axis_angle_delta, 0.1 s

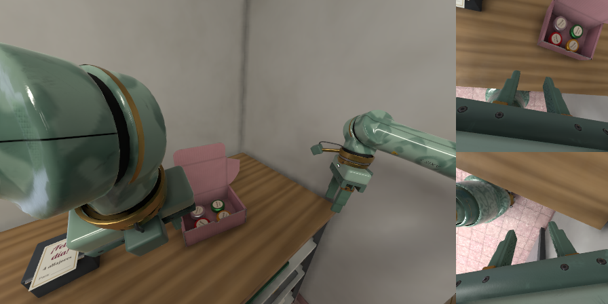R 323 -465 166, 1 13 -99, 66 -75 -9, 54. L 374 -26 262, 39 -8 -92, 1 -100 10, 40. Base. Camera 176 -44 483, 79 -42 -44, -47 -88 0

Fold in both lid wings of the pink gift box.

right position: 2.2 0.9 0.4; rotation: 0.06 -0.18 0.98 3.6; gripper: 5.1
left position: 1.9 0.4 -0.4; rotation: 0.08 0.16 -0.98 8.6
base: 0.0 0.0 0.0
